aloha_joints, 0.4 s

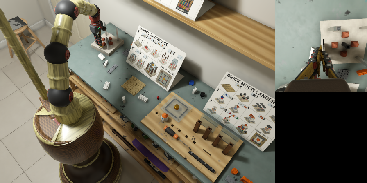R joints -43 29 26 74 -1 51 -63, 516 452 107, 0 -2 -100, 96 29 -1, 3. Torso joints 216. Base. Camera -52 -788 1298, 35 47 -81, 79 -61 -1
[-0.752, 0.501, 0.458, 1.297, -0.011, 0.895, -1.107, 0.02, 0.216, 0.000, 0.000, 0.000]

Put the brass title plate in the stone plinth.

[-0.760, 0.556, 0.459, 1.254, -0.003, 0.867, -1.104, 0.00, 0.216, 0.000, 0.000, 0.000]
